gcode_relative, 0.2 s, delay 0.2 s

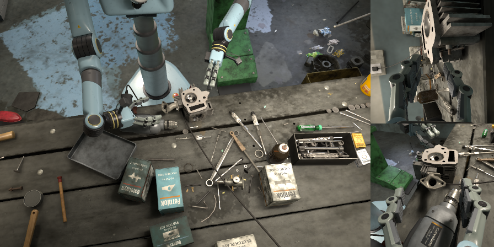R 548 60 122, -42 84 -34, 89 45 0, 85. L 438 286 97, 91 -31 -28, -27 9 -96, 38. Camera 1063 175 1019, -45 0 -90, 5 100 -2

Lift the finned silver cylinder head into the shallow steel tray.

T1 G91 G1 X-6.6 Y15.4 Z-11.1 A0.6 B0.4 C-0.5 S84.8
T2 G91 G1 X13.1 Y-5.2 Z-5.5 A-0.1 B-0.5 C-0.5 S38.4
